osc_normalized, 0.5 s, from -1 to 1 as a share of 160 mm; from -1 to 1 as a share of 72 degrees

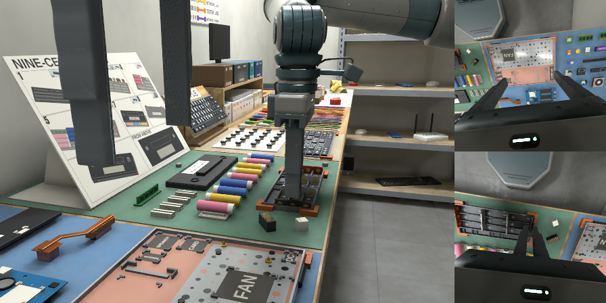R 446 144 42, 0 0 -100, 3 100 0, 13. L 530 496 214, 0 0 -100, 0 100 0, 128. Base. Camera 376 781 277, 27 -93 -26, -96 -28 -1

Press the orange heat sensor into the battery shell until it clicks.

[0.064, -0.664, 0.116, 0.000, 0.000, 0.167, 0.55, 0.001, -0.002, 0.001, 0.000, 0.000, 0.000, -1.00, 0.000, 0.000, 0.000]
